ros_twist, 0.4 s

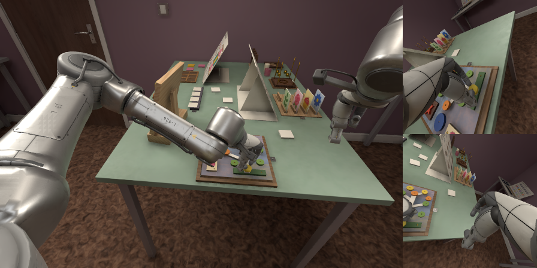R 604 -118 242, 0 0 -100, 98 -18 0, 24, tips 15 23 122, 17 79 124, 6 47 80, -11 43 71. L 604 64 52, 0 0 -100, -88 47 0, 3, tips 17 -37 122, 18 -65 124, 7 -47 80, -11 -44 71. Base. Head 23 37. Camera 136 34 527, 73 31 -61, 39 -92 0

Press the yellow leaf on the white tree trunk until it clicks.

right_twist: {linear: {x: 0.000, y: 0.000, z: 0.000}, angular: {x: 0.00, y: 0.00, z: 0.00}}
right_gripper: {position: 0.024}
right_thumb: {thumb_x: 0.000, thumb_y: 0.000, thumb_z: 0.000}
right_index: {index_x: 0.000, index_y: 0.000, index_z: 0.000}
right_middle: {middle_x: 0.000, middle_y: 0.000, middle_z: 0.000}
right_ring: {ring_x: 0.000, ring_y: 0.000, ring_z: 0.000}
left_twist: {linear: {x: -0.001, y: 0.001, z: -0.014}, angular: {x: 0.00, y: 0.00, z: 0.00}}
left_gripper: {position: 0.000}
left_thumb: {thumb_x: 0.002, thumb_y: -0.014, thumb_z: 0.000}
left_index: {index_x: 0.003, index_y: 0.017, index_z: 0.001}
left_middle: {middle_x: 0.000, middle_y: 0.000, middle_z: 0.000}
left_ring: {ring_x: 0.000, ring_y: 0.000, ring_z: 0.000}
cmd_vel: {linear: {x: 0.000, y: 0.000}, angular: {z: 0.000}}
head: {pan: 0.00, tilt: 0.00}
